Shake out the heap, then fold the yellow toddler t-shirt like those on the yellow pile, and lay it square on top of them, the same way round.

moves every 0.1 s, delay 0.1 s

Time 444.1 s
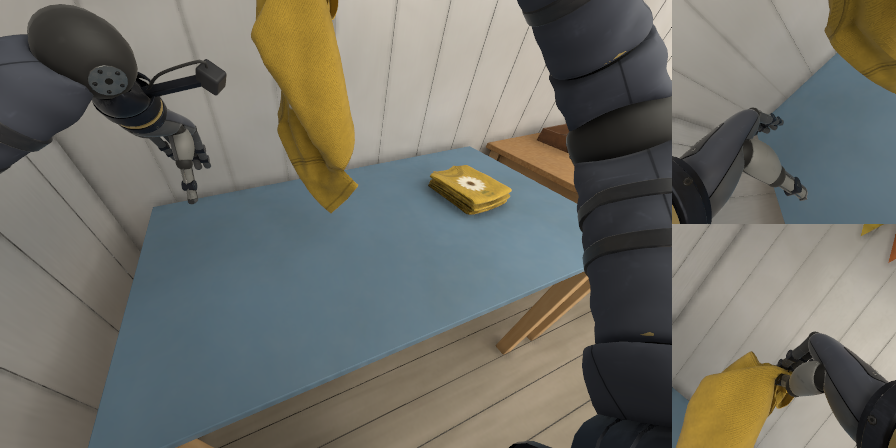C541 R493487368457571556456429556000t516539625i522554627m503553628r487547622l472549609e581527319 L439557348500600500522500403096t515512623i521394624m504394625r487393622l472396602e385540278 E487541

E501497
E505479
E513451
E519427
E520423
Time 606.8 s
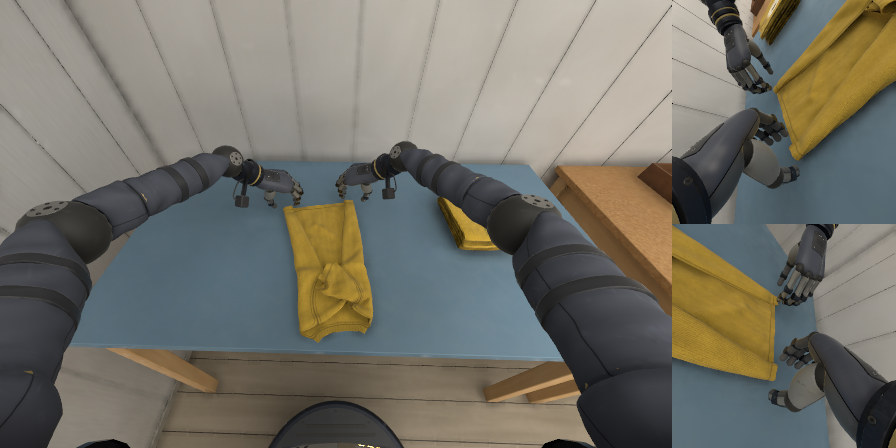C548 R514631398496597526403490523049t515515625i521579626m504579625r488580622l472581609e572571313 L462631391496597525403502478049t515485624i521421626m504421625r488421622l473419610e405568307 E500548

hold
L501500500
hold
Li500499500
Lt500503501i499495501m500504498r500501500
Lt500511501i497487501m500521487r500513496l501507500
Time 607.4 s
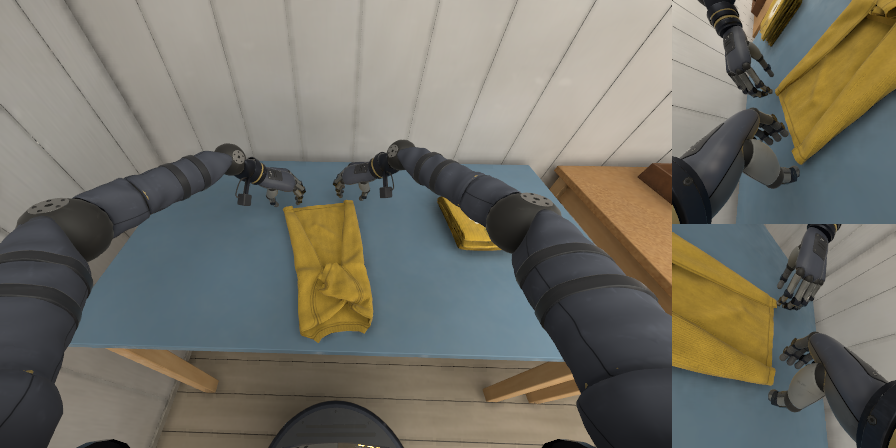C548 R513631398496597526403490523049t515515625i521579626m504579625r488580622l472582609e571571313 L463630391496597525403502478050t515486624i521421626m504421625r488420621l472418609e406567308 E500548

Lt500520500i495480500m501533468r501533477l504527493
Lt500522498i495479497m502528459r502537458l507542472
Lt501516497m502515467r502523454l505534456
Lm501503481r502508471l502514461
Lt500503499m500501491l500501480
